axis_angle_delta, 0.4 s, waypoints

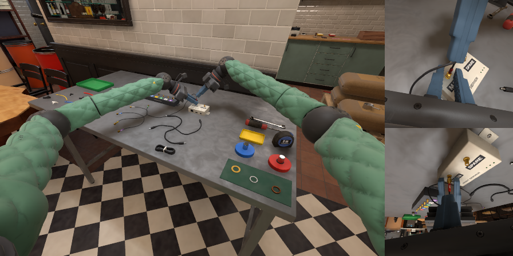R 951 227 87, -21 64 -74, -87 -46 -15, 0. L 946 242 46, 28 -76 -58, -94 -35 1, 18. Camera 151 30 463, 77 22 -59, 28 -96 0

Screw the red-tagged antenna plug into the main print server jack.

right position: 0.0 0.0 0.0; rotation: 0.92 0.33 0.22 0.2
left position: -0.2 -0.2 0.1; rotation: -0.01 -0.02 1.00 29.1
